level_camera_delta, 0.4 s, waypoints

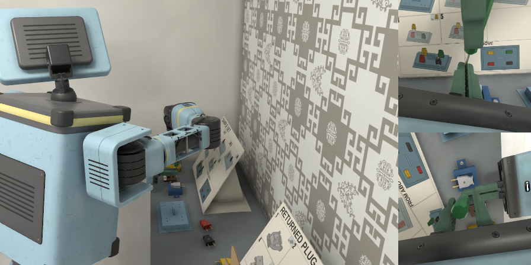R -94 665 1440, 1 100 0, -99 1 -12, 28. L -100 722 1453, 98 9 15, 11 29 -95, 2. Base. Camera 812, 0 35 94, 100 -1 0

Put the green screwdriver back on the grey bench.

R500500500 L497482524570499508502 B500500500
